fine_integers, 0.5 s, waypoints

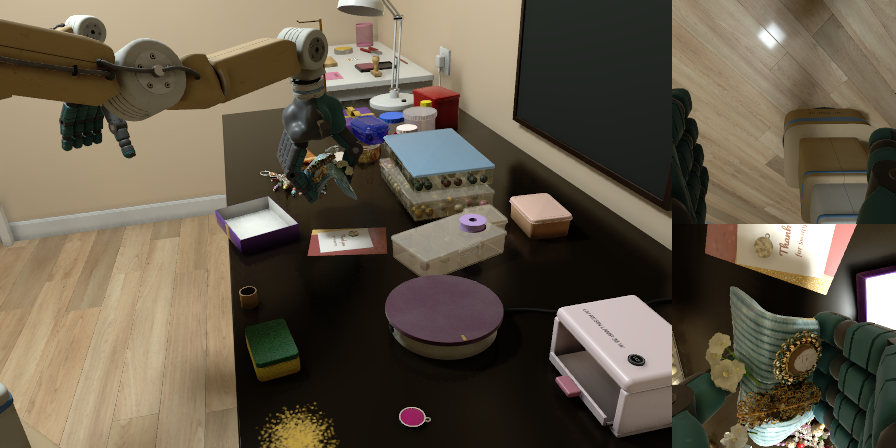R 726 -374 837, 11 -1 -99, -74 66 -9, 55, tips 0 -45 180, 43 36 183, 14 36 183, -14 36 183, -43 36 183. L 645 242 852, -10 0 -100, 0 -100 0, 156, tips 0 97 180, 43 -93 183, 14 -93 183, -14 -93 183, -43 -93 183. Camera -147 -1031 1282, 72 52 -45, 56 -83 -6
72603,-37428,83679,-12463,27775,-885,5534,0,-4475,17957,4273,3640,18320,1424,3640,18320,-1424,3640,18320,-4273,3640,18320,64488,24160,85210,-31347,33,1525,15640,0,9661,18023,4273,-9339,18343,1424,-9339,18343,-1425,-9339,18343,-4273,-9339,18343

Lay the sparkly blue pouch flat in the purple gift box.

72047,-36865,83889,-12739,27696,-873,5431,0,-4432,17938,4273,3579,18310,1424,3579,18310,-1424,3579,18310,-4273,3579,18310,64534,24213,85366,-31344,33,1514,15640,0,9662,18023,4274,-9339,18343,1425,-9339,18343,-1424,-9339,18343,-4273,-9339,18343
